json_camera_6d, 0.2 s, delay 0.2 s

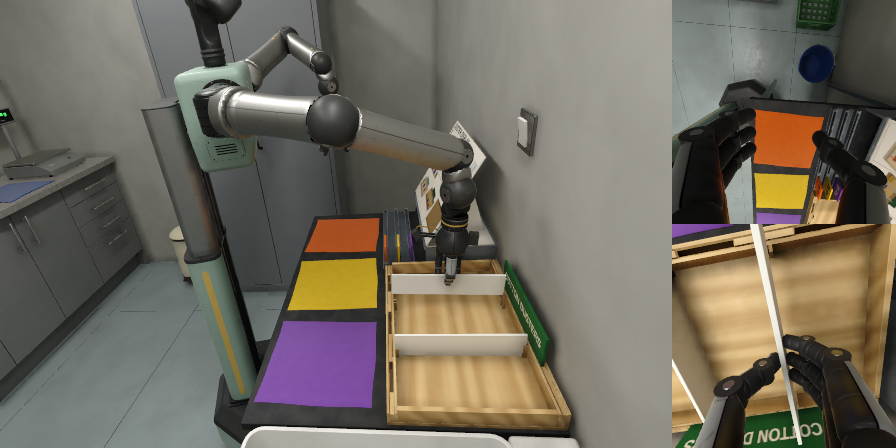R 279 132 946, 5 87 49, 20 -49 85, 1, tips 0 -10 145, 23 6 146, 0 9 147, -23 11 147. L 0 -293 1479, 11 88 46, 99 -5 -15, 65, tips 0 42 145, 23 -40 147, 0 -40 147, -23 -40 147. Base. Camera 682, -11 -88 -45
{"right": {"position": [0.279, 0.132, 0.946], "rotation": [-0.979, -0.051, 0.196, 0.196, -0.487, 0.851], "gripper": 0.001, "thumb": [0.000, -0.010, 0.145], "index": [0.023, 0.006, 0.146], "middle": [0.000, 0.009, 0.147], "ring": [-0.023, 0.011, 0.147]}, "left": {"position": [0.000, -0.293, 1.479], "rotation": [0.109, -0.468, 0.877, 0.987, -0.050, -0.149], "gripper": 0.065, "thumb": [0.000, 0.042, 0.145], "index": [0.023, -0.040, 0.147], "middle": [0.000, -0.040, 0.147], "ring": [-0.023, -0.040, 0.147]}, "base": [0.000, 0.000, 0.000]}

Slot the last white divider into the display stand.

{"right": {"position": [0.281, 0.141, 0.949], "rotation": [-0.980, -0.049, 0.194, 0.193, -0.485, 0.853], "gripper": 0.000, "thumb": [0.000, 0.003, 0.139], "index": [0.023, -0.003, 0.141], "middle": [0.000, -0.003, 0.142], "ring": [-0.023, 0.002, 0.143]}, "left": {"position": [0.000, -0.293, 1.479], "rotation": [0.109, -0.467, 0.878, 0.987, -0.051, -0.150], "gripper": 0.064, "thumb": [0.000, 0.042, 0.145], "index": [0.023, -0.040, 0.147], "middle": [0.000, -0.040, 0.147], "ring": [-0.023, -0.040, 0.147]}, "base": [0.000, 0.000, 0.000]}
